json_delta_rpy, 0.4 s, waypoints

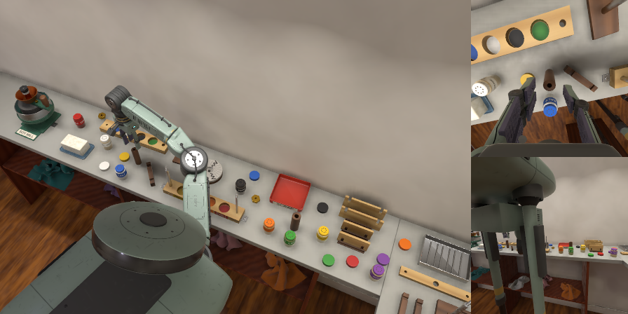R 484 573 134, 0 0 -100, 0 -100 0, 46. Base. Camera -54 -419 1405, 46 39 -80, 63 -77 -1

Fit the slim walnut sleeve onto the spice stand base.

{"arm": {"position": {"x": -3.9, "y": 0.2, "z": -72.4}, "rotation": {"roll": 0.1, "pitch": -0.1, "yaw": 0.0}}}
